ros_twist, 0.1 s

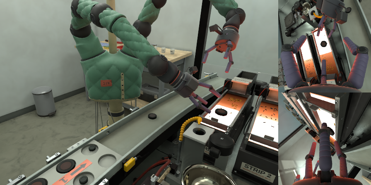R 622 369 55, 22 80 -55, -15 -53 -83, 67. L 534 425 177, 53 -47 -70, -69 -73 -3, 102. Camera 1196 27 369, -91 11 -41, 12 99 1

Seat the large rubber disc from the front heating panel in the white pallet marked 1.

right_twist: {linear: {x: -0.007, y: 0.031, z: -0.002}, angular: {x: -0.05, y: 0.02, z: -0.04}}
right_gripper: {position: 0.067}
left_twist: {linear: {x: -0.012, y: -0.008, z: 0.039}, angular: {x: 0.00, y: 0.00, z: 0.00}}
left_gripper: {position: 0.102}
